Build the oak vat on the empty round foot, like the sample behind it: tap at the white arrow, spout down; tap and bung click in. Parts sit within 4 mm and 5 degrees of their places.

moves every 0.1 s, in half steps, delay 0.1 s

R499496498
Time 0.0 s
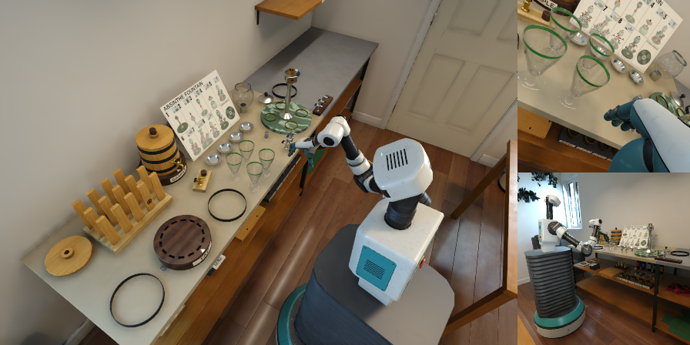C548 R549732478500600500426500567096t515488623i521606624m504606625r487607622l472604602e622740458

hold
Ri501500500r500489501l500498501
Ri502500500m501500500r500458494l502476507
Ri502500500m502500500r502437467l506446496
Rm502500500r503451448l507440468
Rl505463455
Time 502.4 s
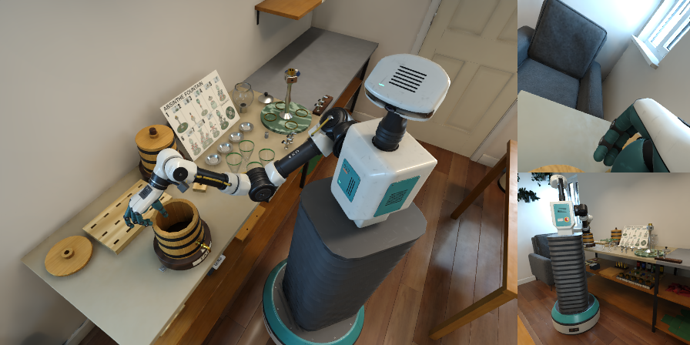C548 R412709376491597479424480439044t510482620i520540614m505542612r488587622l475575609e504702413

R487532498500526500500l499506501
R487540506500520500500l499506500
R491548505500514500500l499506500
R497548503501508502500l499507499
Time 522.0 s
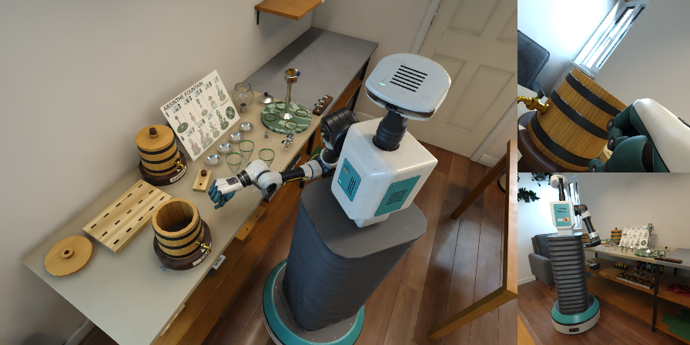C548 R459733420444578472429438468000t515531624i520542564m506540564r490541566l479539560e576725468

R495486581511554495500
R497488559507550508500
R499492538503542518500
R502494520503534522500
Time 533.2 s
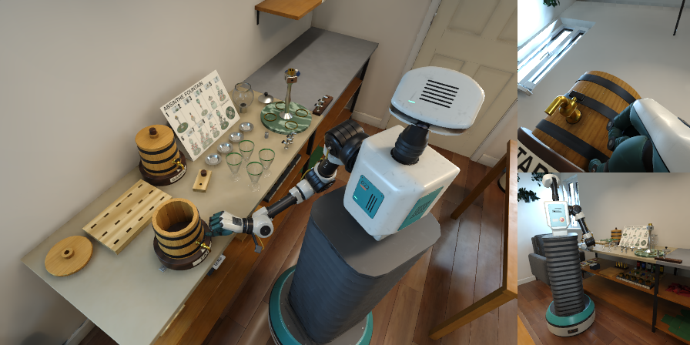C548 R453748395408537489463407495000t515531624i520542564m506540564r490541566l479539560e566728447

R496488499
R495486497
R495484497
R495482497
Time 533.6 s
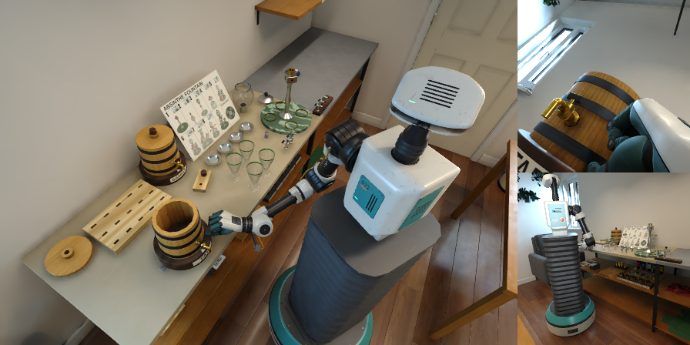C548 R453746395408538489463407495000t515527625i520542564m506540564r490541566l479539560e566728447

hold
hold
hold
R504496499499502498500
R510498499501500496500
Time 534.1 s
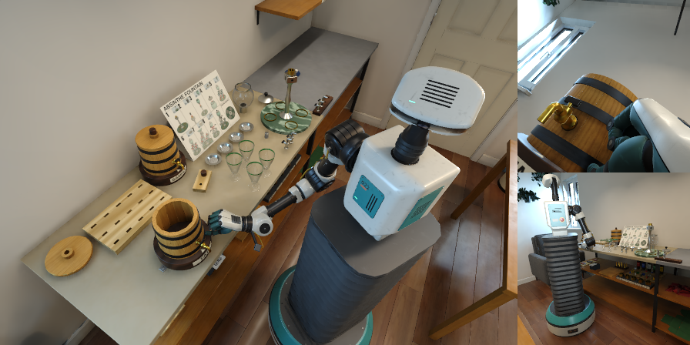C548 R453745395408538489462407495000t515526625i520542564m506540564r490541566l479539560e566728448

R510500499502500493500
R506502498502500491500
R501504498502500491500
R499504498502500491500
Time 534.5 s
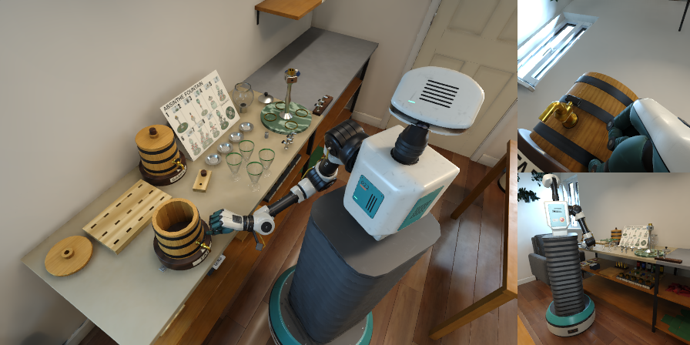C548 R454746395410543489458410495000t515531625i520542564m506540564r490541566l479539560e568728448

R499504498502500491500
R501504498502500491500
R499504498502500491500
R497504497502500491500
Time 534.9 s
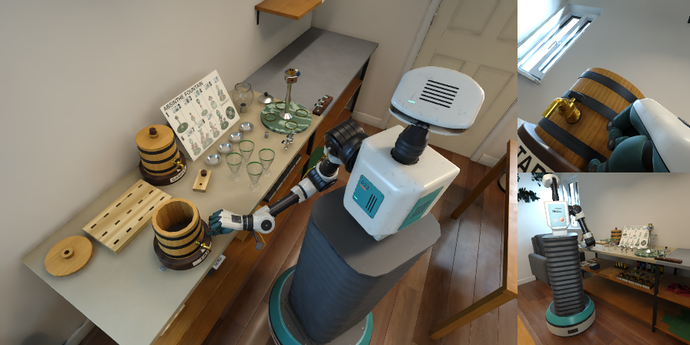C548 R454747395413548490453412494000t515531624i520542564m506540564r490541566l479539560e569728448

R495504497500500492500
R493504498500500492500
R491500497
R489500497501500498500
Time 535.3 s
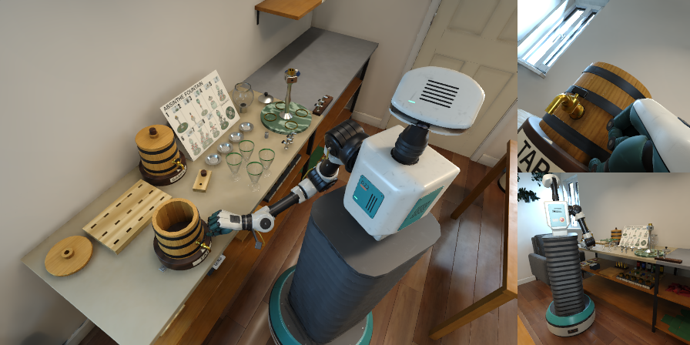C548 R453749395416554490447416494000t515533624i520542564m506540564r490541566l479539560e568728448

R489498497
R493496498501500502500
R493494498499500504500
R495494497500500506500
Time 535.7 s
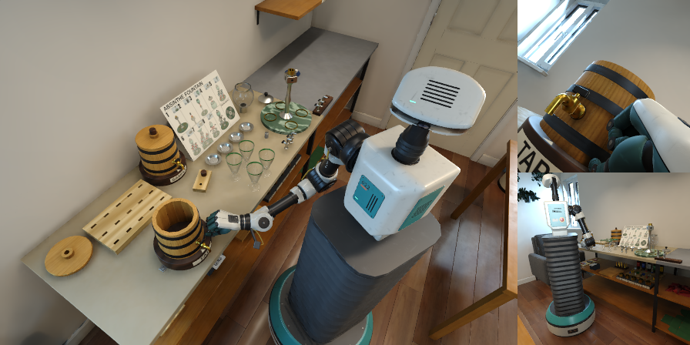C548 R452749395416553490447415494000t515531624i520542564m506540564r490541566l479539560e567728447

R495494497
R495494497499500504500
R495492497499500504500
R497492497500500506500
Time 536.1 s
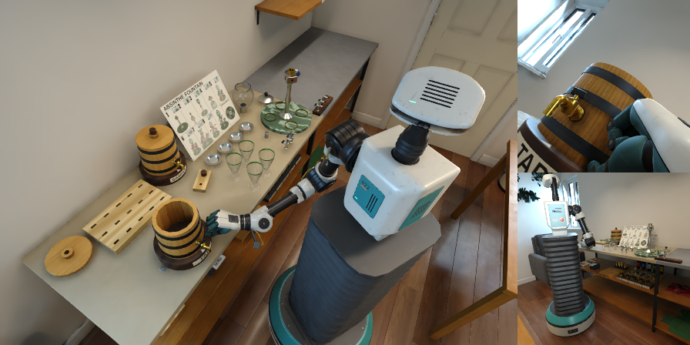C548 R452748395415551489449414494000t515528625i520542564m506540564r490541566l479539560e567728448

R498492499
R498492499500500506500
hold
hold
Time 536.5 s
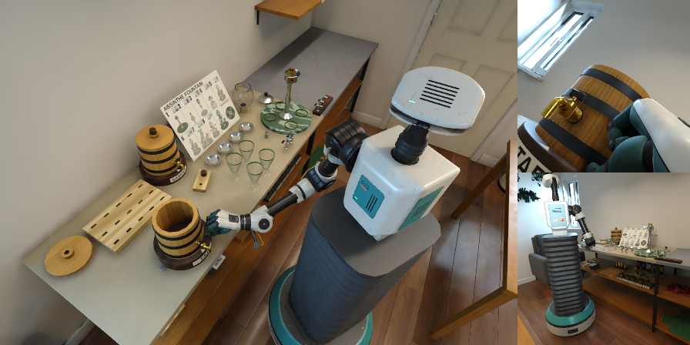C548 R452747395413549489452413494000t515526625i520542564m506540564r490541566l479539560e567728448

hold
R497492497
R497488497499502504500
R498486499500502506500
R498488499500500506500
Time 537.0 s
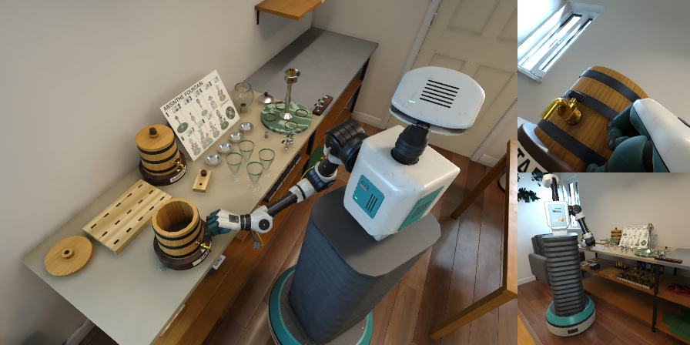C548 R452747395413548490453412495001t515525625i520542564m506540564r490541566l479539560e567728448

hold
R497492497
hold
hold
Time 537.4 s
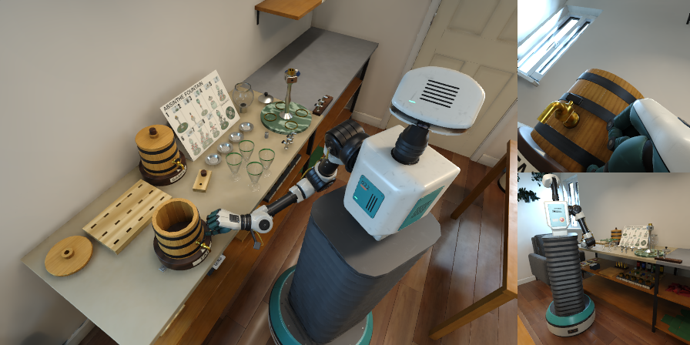C548 R452746395412546490454411495001t515525625i520542564m506540564r490541566l479539560e567728448

R495492497
R497488497
R497484497
R497484497
hold
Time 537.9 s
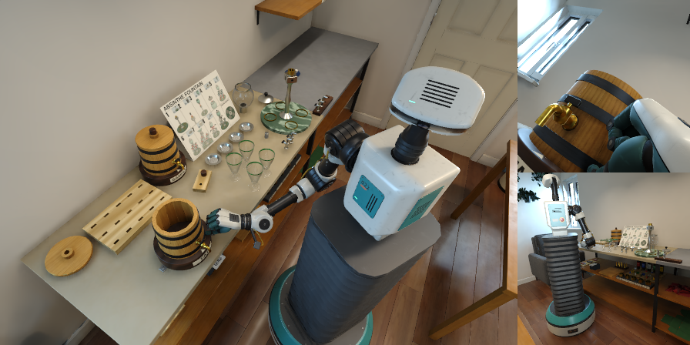C548 R452744395412546490454411495002t514524626i520542564m506540564r490541566l479539560e567728448

hold
hold
R498488499
R497486497
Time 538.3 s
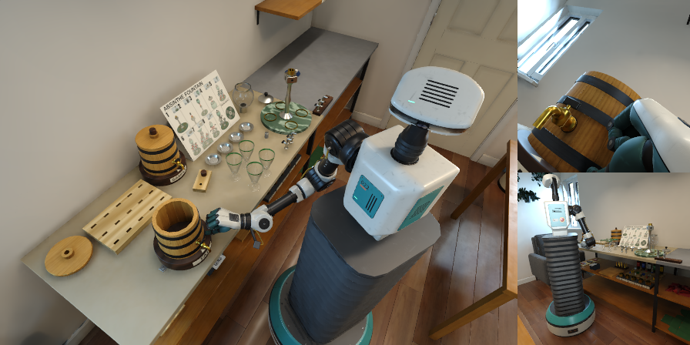C548 R452744395412546490454411494003t514522626i520542564m506540564r490541566l479539560e567728448

R497486497
R497486497
hold
hold
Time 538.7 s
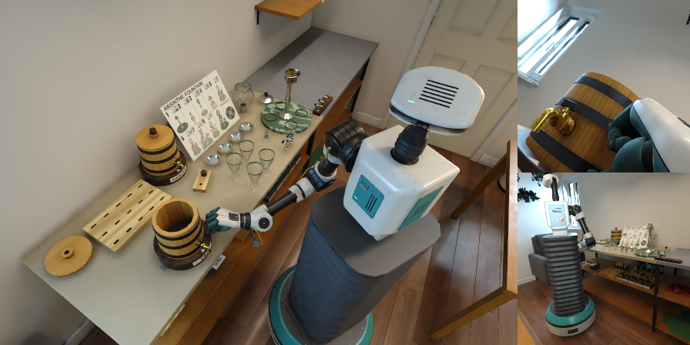C548 R451743395412546489454411495006t514519626i520542564m506540564r490541566l479539560e567728448

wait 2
R499490498499500504500
R499490498500500506500
hold
R499488496499500504500
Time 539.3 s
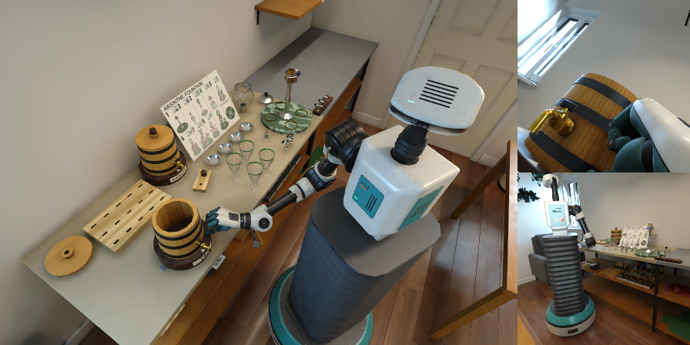C548 R451743395411545489456410495007t514519626i520542564m506540564r490541566l479539560e566728449

R499488496499500504500
R499488498500500506500
hold
R499488498500500506500
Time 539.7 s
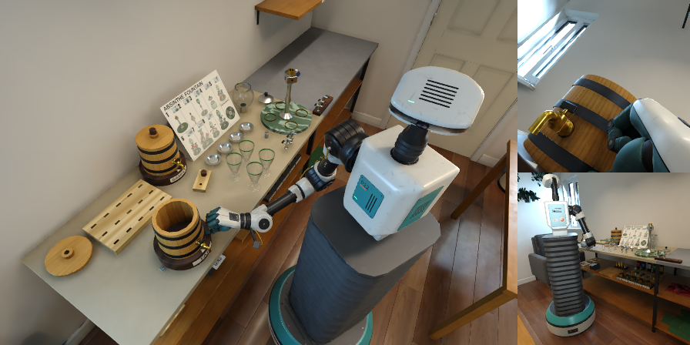C548 R451742395410543489458410495008t514518626i520542564m506540564r490541566l479539560e566727449

hold
R499488496500500506500
hold
R499488498499500504500
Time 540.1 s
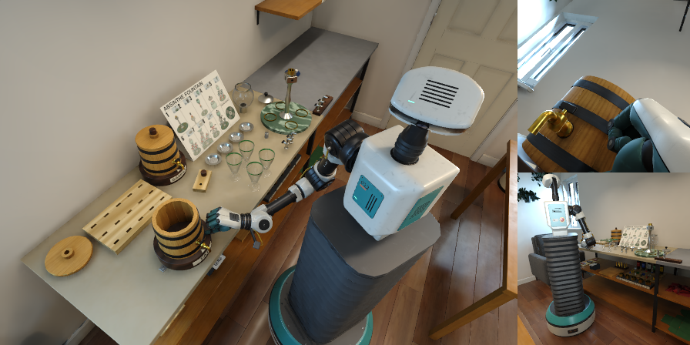C548 R452742395409541489459409495009t514517626i520542564m506540564r490541566l479539560e566728449

R499488498499500504500
R499488498500500506500
R499488496500500506500
R499488496500500506500
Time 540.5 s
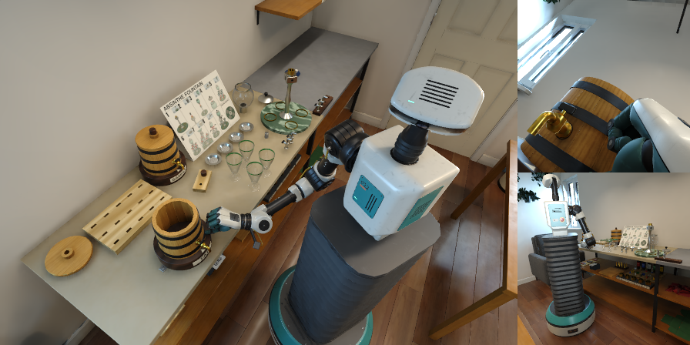C548 R452742395409539489461408495010t514516626i520542564m506540564r490541566l479539560e566728448

hold
R499488498499500504500
hold
hold
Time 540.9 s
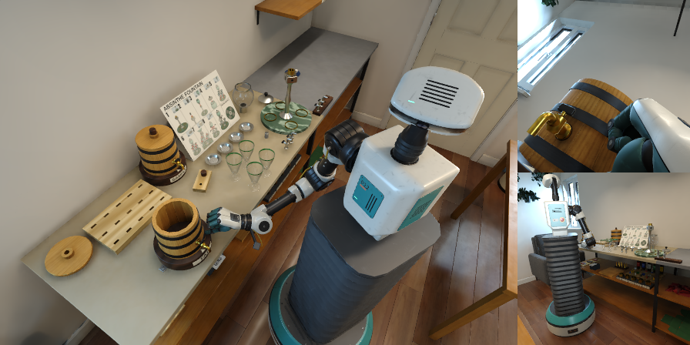C548 R452742395408537489463407496010t514515626i520542564m506540564r490541566l479539560e566728448

R499486496499500504500
hold
R499486498500500506500
R499486498500500506500
R499484498500500506500
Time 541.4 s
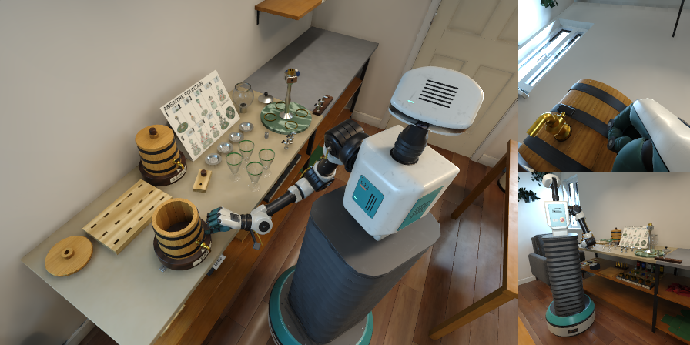C548 R452741395407536489464407496011t514515626i520542564m506540564r490541566l479539560e566728448

R499484496500500506500
R499486496500500506500
R499486498
R499486498498500507500
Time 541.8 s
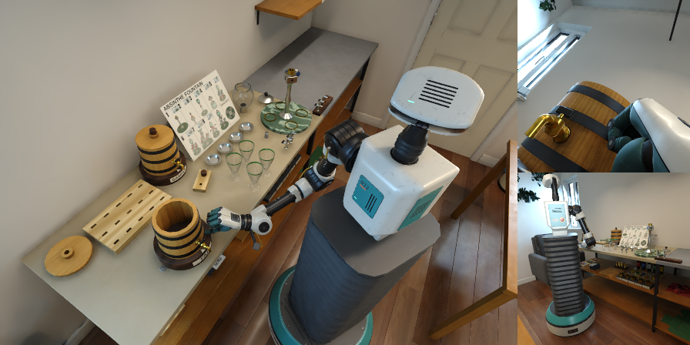C548 R452741395407534489467406496014t514512626i520542564m506540564r490541566l479539560e565728448

R499484498
R499484496500500506500
R499484496500500506500
hold
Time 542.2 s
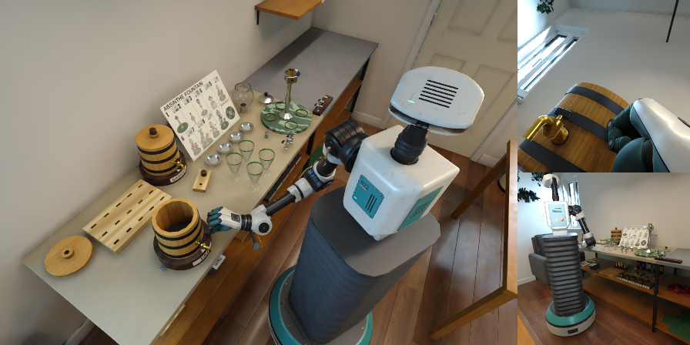C548 R452740395406532489468405496015t514511626i520542564m506540564r490541566l479539560e565728448

R499486498500500506500
hold
hold
hold
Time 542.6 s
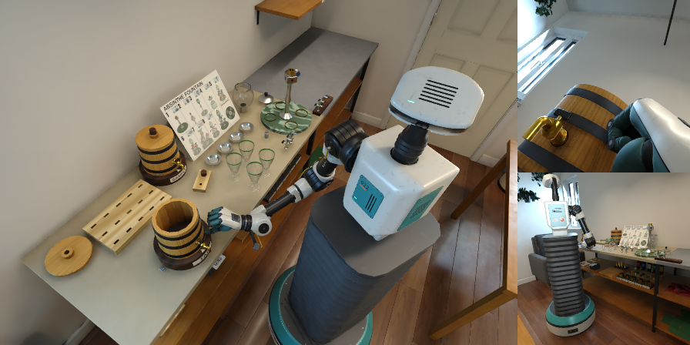C548 R452740395405530489470405496016t514509626i520542564m506540564r490541566l479539560e565728448

R499492498500500500500
R499500498499500498500
R501504498499500498500
R501508498501500496500
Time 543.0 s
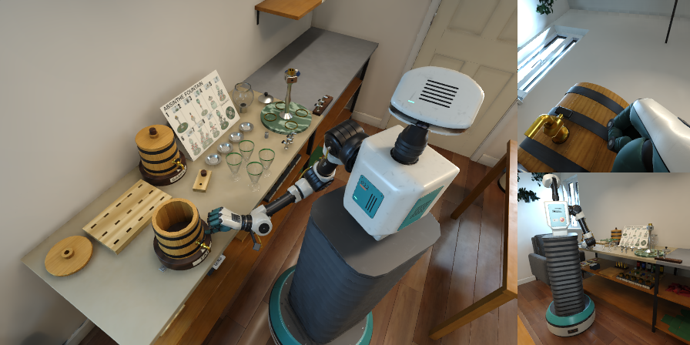C548 R452741395406532489468405497011t514515626i520542564m506540564r490541566l479539560e565728448

R501508498501500496500
R503510497501500496500
R506510498501500496500
R510508499502500493500
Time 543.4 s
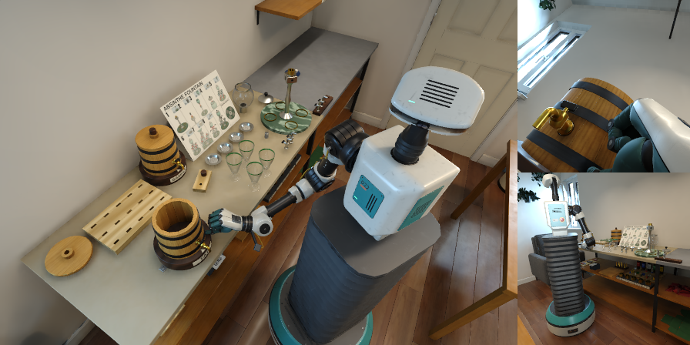C548 R453744395407535489465406496000t514525625i520542564m506540564r490541566l479539560e566728448

R523496501502500491500
R538486501502500491500
R545476503502500491500
R540476502502500491500
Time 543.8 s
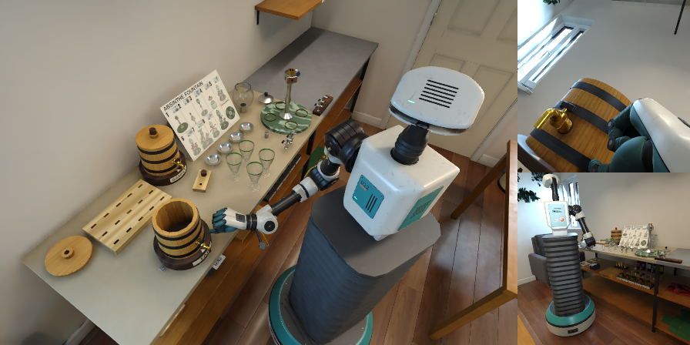C548 R459742396410541489459409495000t515531624i520542564m506540564r490541566l479539560e573727450

R525484501
R510492499
hold
hold
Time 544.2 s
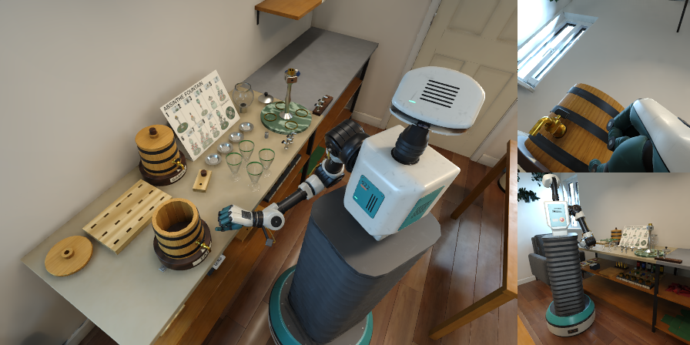C548 R463741396410543489457410495000t515531624i520542564m506540564r490541566l479539560e576726452

hold
hold
R499498498
R498498499
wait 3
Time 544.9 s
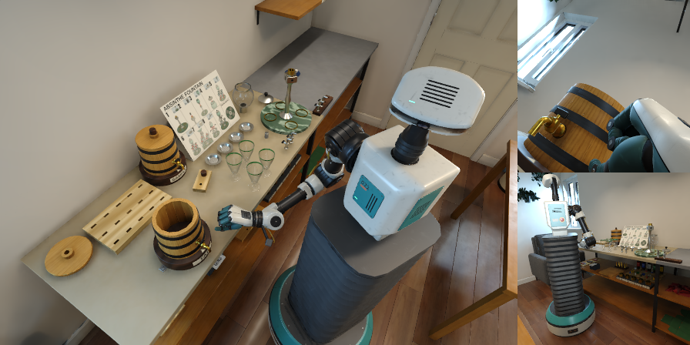C548 R462741397410543489457410495000t515531624i520542564m506540564r490541566l479539560e576726452

R510486512496506495500t500482501i500496527m499504537r500500499l500500499
R515474529493514490500t500473500i502518554m501539561r500499500
R502476554486528481500t500484499i504541555
R481488577479538473500t500494499
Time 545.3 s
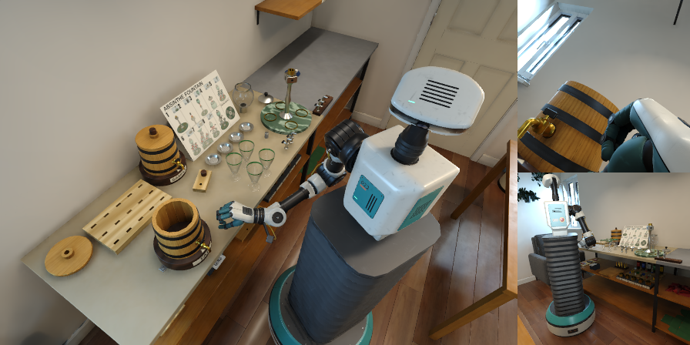C548 R464737403413549496451413504037t515510625i522557617m506568622r490540566l479539559e579725452

R468498589476544470500t500501500m500511504l500500501
R465502592476548468500t500502500
R463502593476550468500
R465502592476548468500t500499500i499497500m500497499
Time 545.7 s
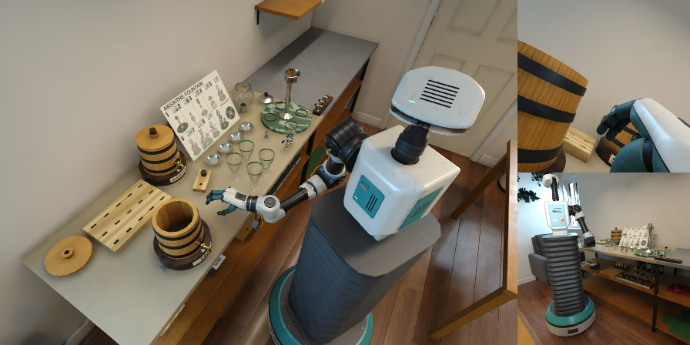C548 R458739422427568510439429536051t515513625i524579625m506579626r490540566l478539560e575726450

R463500593476548468500t502523496i499486498m500486496r500501498l500500498
R463500593476548468500t500502500i500501500m500501500r500501500l501500500
R462500595475548466500m500505501
R462500597477548465500r500500501l500500501
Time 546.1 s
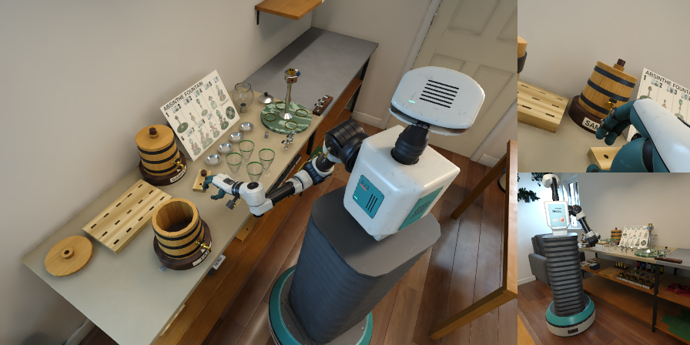C548 R452740439446583516441450563038t516521624i524574625m506574624r490541566l479539559e564725454

R462500597478548467500
R461498599478550467500t500499500
R461498599478548467500
R463498599478548467500
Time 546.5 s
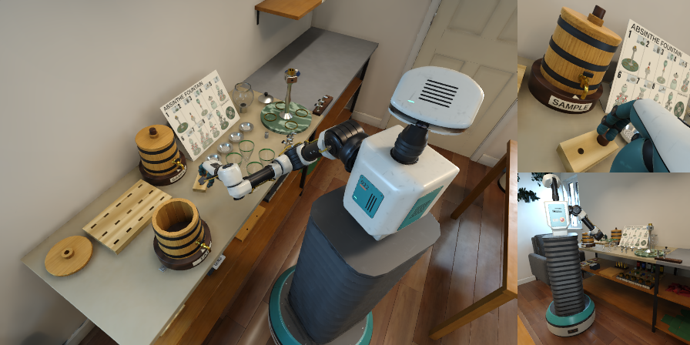C548 R445742459473595514457475587049t515515625i524579625m506579625r490540566l478539560e544715465

R468502593478544469500
R471504584479540473500
R479512561483530480500
R488520537490518488500
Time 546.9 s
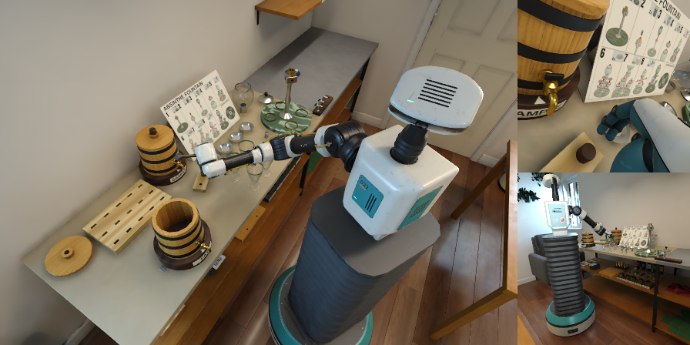C548 R438744479497600502484498599049t515515625i524579625m506579625r490540566l478539560e524703466

R496518516496508495500
hold
hold
hold
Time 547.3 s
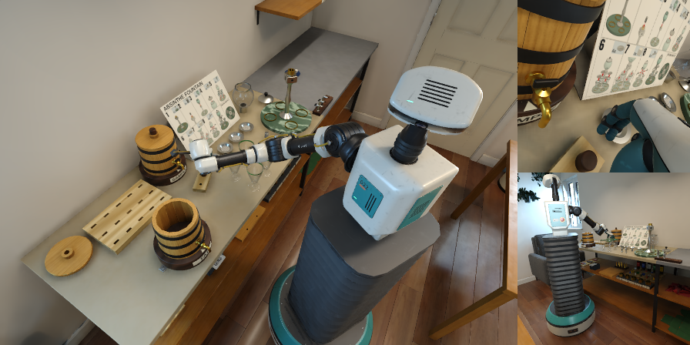C548 R438746481500600500487500599049t515515625i524579625m506579625r490540566l478539560e523704464

hold
hold
R504494499
R504494501
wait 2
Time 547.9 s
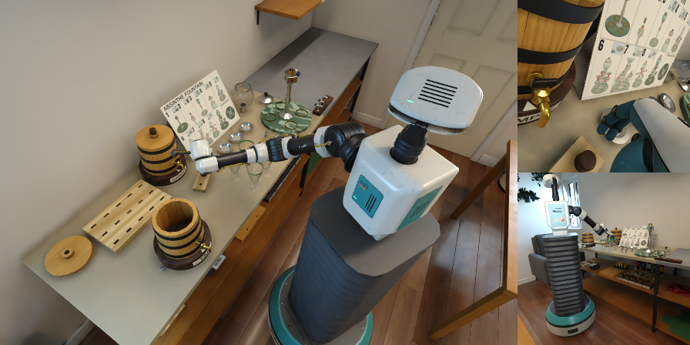C548 R438746481500600500487500599049t515515625i524579625m506579625r490540566l478539560e523704464

hold
R503512497
R505528496499502498500
R505538496
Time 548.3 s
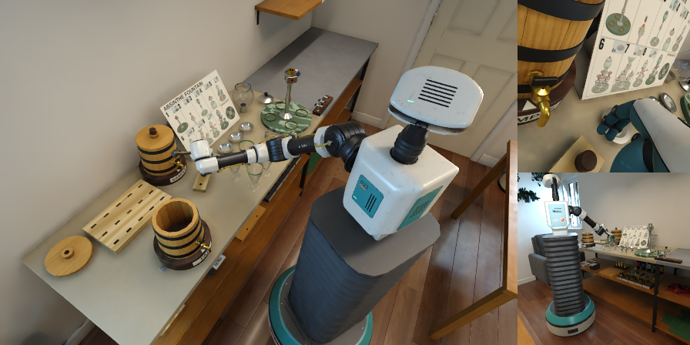C548 R438749481500600500487500599049t515515625i524579625m506579625r490540566l478539560e523705463

R503536497
R503532497
R504526499
hold
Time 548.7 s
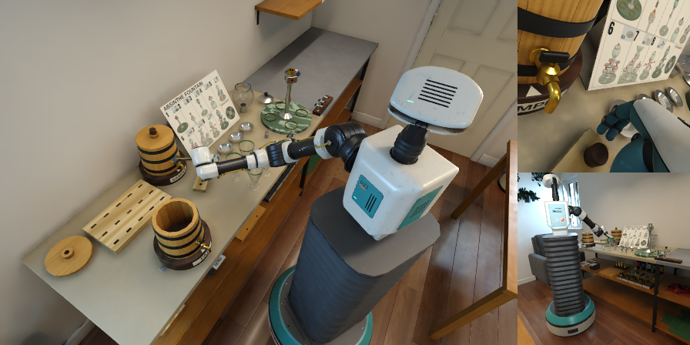C548 R439757481501600500488500599049t515515625i524579625m506579625r490540566l478539560e524708460

R502502499
R501496498
hold
Rt501509500i497492500m498492500
Rt502515500i497487501m498486501
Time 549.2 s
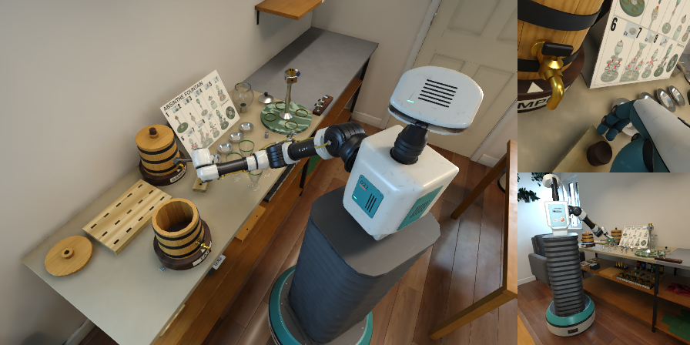C548 R439757481501600500488500599049t515515625i524579625m506579625r490540566l478539560e524708459

Ri498487500m498486500
Ri500491500m499492500
hold
Rt500505499i500495499m500498499
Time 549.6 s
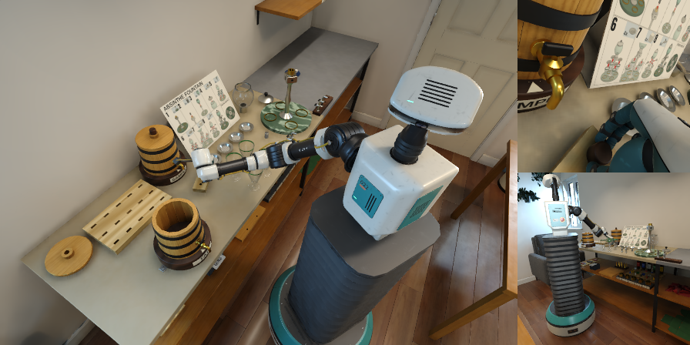C548 R439757481501600500488500599023t517527625i521566626m504565626r490540566l478539560e524708459

Rt500507499i499494498m500497499
Rt500509498i499492497m501496498
Rt500511497i499492497
Rt500512496i499491497
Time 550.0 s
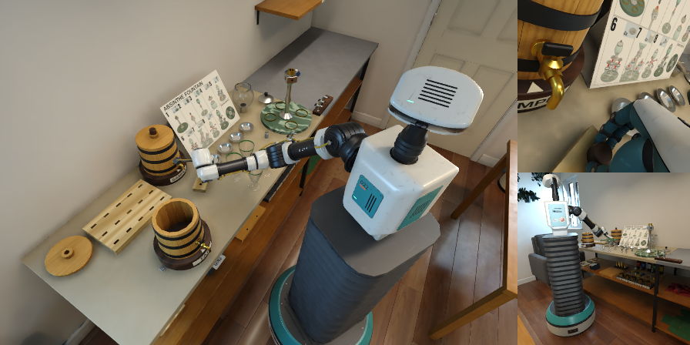C548 R439757481501600500488500599021t517528625i521564625m504563625r490540566l478539560e524708459

Rt500514496
hold
hold
R502480499
R502462499
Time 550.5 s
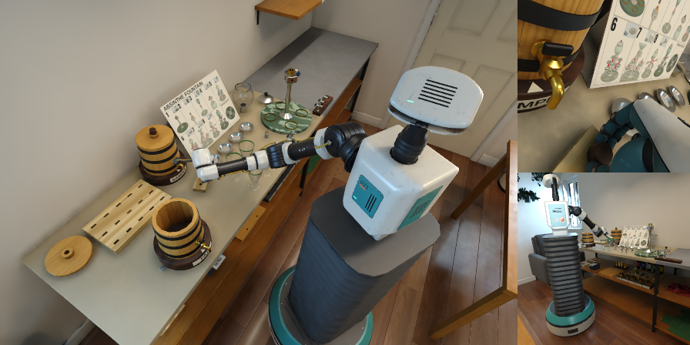C548 R439757481501600500488500599020t516528624i520564625m504564625r490540566l478539560e524708460

R502444499
R502436499
R502420499
R502406499
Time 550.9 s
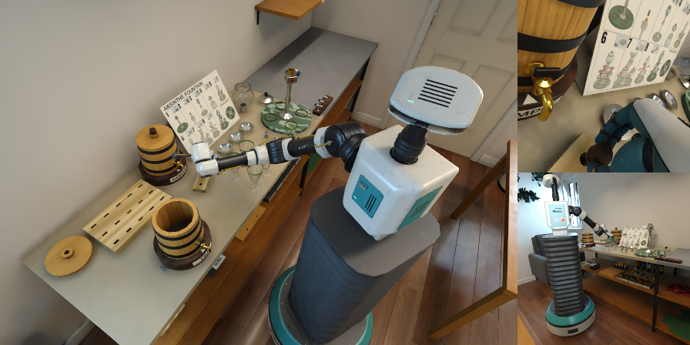C548 R439746481500600500488500599020t516528624i520564625m504564625r490540566l478539560e523703465

R502400499
R502402499
R501422498
R501444498
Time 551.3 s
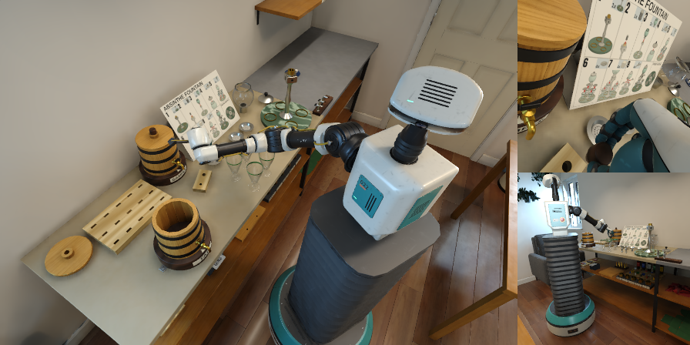C548 R439729481500600500488500599020t516528624i520564625m504564625r490540566l478539560e521695471

R501470498
R502486499
hold
hold
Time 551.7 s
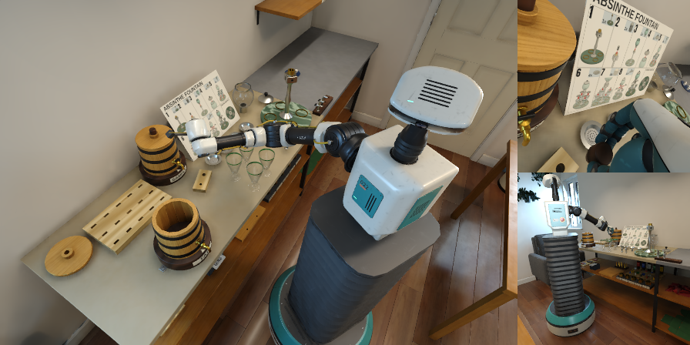C548 R439722481501600500488500599020t516528624i520564625m504564625r490540566l478539560e520692472

B501500501
B505498507
B513494519
B522489533
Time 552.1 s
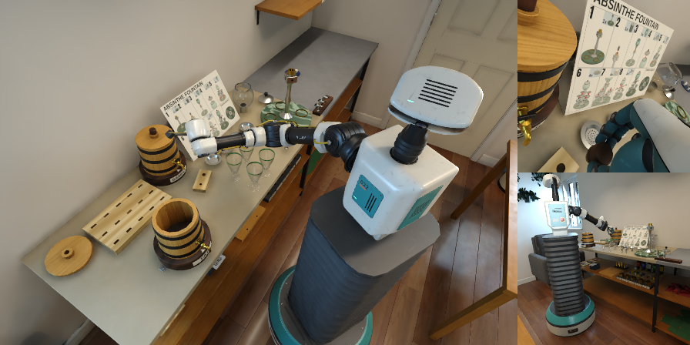C548 R437722479500600500487500599020t516528624i520564625m504564625r490540566l478539560e515692471

B532484546
B539481557
B545480565
B550479572
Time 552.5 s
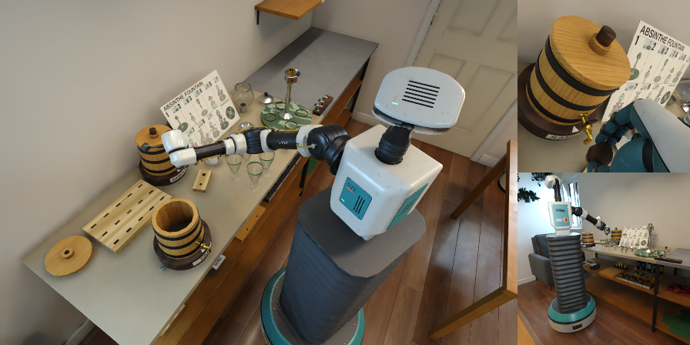C548 R414722460501600499475501597020t516528624i520564625m504564625r490540566l478539560e495692461

B551478573
B551478573
B547479568
B543481563
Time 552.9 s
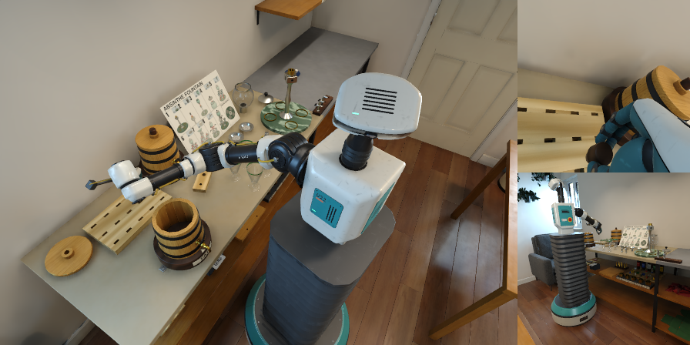C548 R378723418501600500456500590020t516528624i520564625m504564625r490540566l478539560e458692437

B536484554
B529487543
B519491528
B510495515
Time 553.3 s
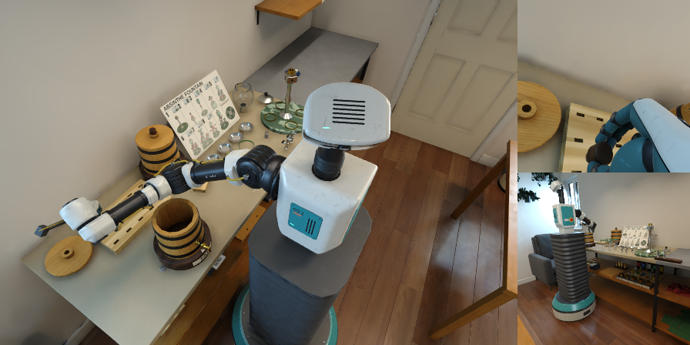C548 R357723378501600500441500581020t516528624i520564625m504564625r490540566l478539560e431691411

hold
hold
hold
hold
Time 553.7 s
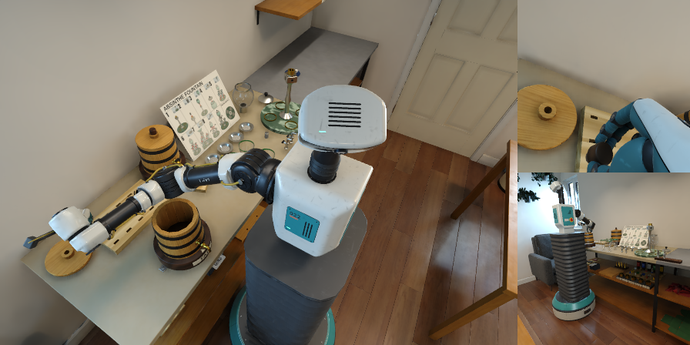C548 R356722376501600500440500580020t516528624i520564625m504564625r490540566l478539560e430691410

hold
hold
hold
hold
